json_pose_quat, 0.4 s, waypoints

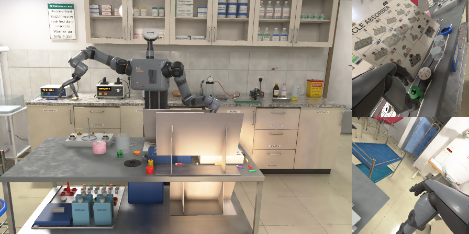R 439 -482 291, -1 0 -100, 39 -92 -1, 96, tips 17 -13 122, 29 106 123, 6 107 125, -18 107 121. L 274 486 54, 0 0 -100, -95 31 0, 46, tips 17 -16 124, 26 -78 125, 6 -78 125, -13 -40 67. Base. Camera 2264 760 656, -94 -23 -24, -24 97 2
{"right": {"position": [0.439, -0.482, 0.291], "rotation": [0.003, -0.980, -0.198, 0.006], "gripper": 0.096, "thumb": [0.017, -0.013, 0.122], "index": [0.029, 0.106, 0.123], "middle": [0.006, 0.107, 0.125], "ring": [-0.018, 0.107, 0.121]}, "left": {"position": [0.274, 0.486, 0.054], "rotation": [0.000, -0.585, 0.811, 0.000], "gripper": 0.046, "thumb": [0.017, -0.016, 0.124], "index": [0.026, -0.078, 0.125], "middle": [0.006, -0.078, 0.125], "ring": [-0.013, -0.040, 0.067]}, "base": [0.000, 0.000, 0.000]}

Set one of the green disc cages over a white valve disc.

{"right": {"rotation": [0.002, -0.980, -0.200, 0.006]}, "left": {"position": [0.274, 0.486, 0.042], "rotation": [0.004, -0.590, 0.807, 0.000], "thumb": [0.017, -0.015, 0.124], "index": [0.027, -0.077, 0.125], "ring": [-0.013, -0.041, 0.066]}}
